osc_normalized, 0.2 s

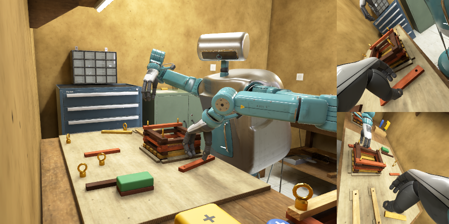R 447 -158 198, 0 0 -100, 69 73 0, 36, tips 15 22 124, 21 72 125, 4 72 125. L 406 254 52, 0 0 -100, -40 92 0, 34, tips 16 -22 124, 21 -71 125, 4 -71 125. Base. Camera 788 960 338, -35 -92 -18, -93 36 1

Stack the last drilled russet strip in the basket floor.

[0.000, 0.000, 0.000, 0.000, 0.000, 0.000, 0.25, 0.000, 0.000, 0.000, 0.000, 0.000, 0.000, 0.000, 0.000, 0.000, 0.003, 0.006, -0.093, 0.000, 0.000, 0.000, 0.35, 0.003, -0.016, 0.000, 0.000, 0.015, 0.000, 0.000, 0.018, 0.000, 0.000, 0.000, 0.000]
